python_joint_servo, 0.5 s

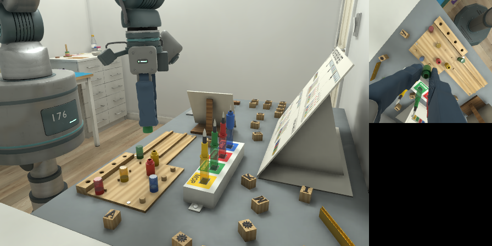R joints 15 43 90 0 47 -45, 620 -165 155, 1 -1 -100, -49 87 -1, 20. Torso joints 250. Base. Camera 915 -613 336, -40 85 -34, 91 42 -2
arm.servo_j([0.270, 0.744, 1.567, -0.006, 0.818, -0.783])
arm.gripper.move(0.020)
torso.move(0.250)
base.move(0.000, 0.000, 0.000)

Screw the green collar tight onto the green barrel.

arm.servo_j([0.210, 0.815, 1.364, -0.006, 0.955, -1.811])
arm.gripper.move(0.014)
